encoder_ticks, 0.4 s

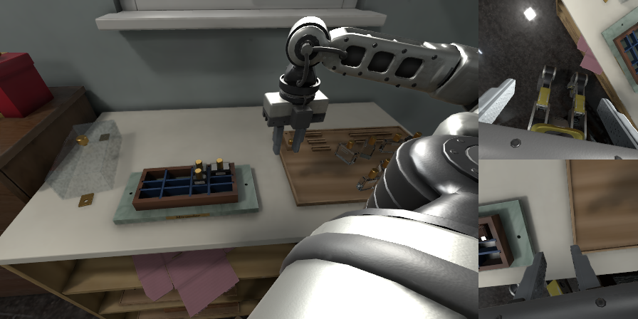R joints 87 100 -77 130 -84 97 66, 276 -394 136, 1 0 -100, -59 -81 0, 34. L joints 148 26 -111 91 141 -98 59, 360 99 379, 0 0 -100, 0 -100 0, 110. Torso joints 296. Base. Head -46 42. Camera 98 -60 426, 52 -53 -67, -72 -70 0
3041,3188,1168,3521,1097,3152,2797,34,3729,2341,789,3078,3647,928,2719,110,296,0,0,2048,1525,2525

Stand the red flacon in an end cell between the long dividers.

3099,3468,1116,3513,1081,3168,2482,34,3728,2342,788,3081,3646,930,2720,110,297,0,0,2048,1526,2525
